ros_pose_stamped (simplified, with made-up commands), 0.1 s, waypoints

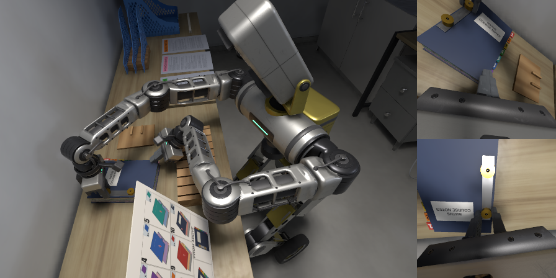R 604 -140 55, 1 0 -100, 24 97 0, 22. L 423 -187 53, 67 -29 -69, -16 -96 25, 0. Base. Camera 470 391 728, -29 -61 -74, -88 47 -5
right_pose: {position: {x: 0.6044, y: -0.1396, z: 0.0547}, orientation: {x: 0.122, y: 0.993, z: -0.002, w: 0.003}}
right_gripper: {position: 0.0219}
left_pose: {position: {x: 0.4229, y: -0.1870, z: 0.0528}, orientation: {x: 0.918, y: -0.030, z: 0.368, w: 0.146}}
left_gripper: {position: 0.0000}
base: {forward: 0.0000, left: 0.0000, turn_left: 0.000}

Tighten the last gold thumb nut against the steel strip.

right_pose: {position: {x: 0.6041, y: -0.1395, z: 0.0549}, orientation: {x: 0.437, y: 0.900, z: -0.003, w: 0.002}}
right_gripper: {position: 0.0000}
left_pose: {position: {x: 0.4227, y: -0.1859, z: 0.0504}, orientation: {x: 0.919, y: -0.030, z: 0.364, w: 0.145}}
base: {forward: -0.0001, left: 0.0000, turn_left: 0.000}
